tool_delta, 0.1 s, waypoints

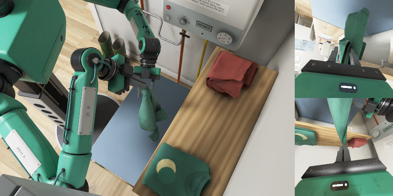R -62 735 375, 67 74 1, -2 0 100, 2. L -69 984 450, -13 55 -82, 99 1 -14, 38. Base. Camera 2142, -6 91 40, 100 6 0

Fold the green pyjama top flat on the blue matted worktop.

R500501500500501500498 L502503508500500500500 B500500500
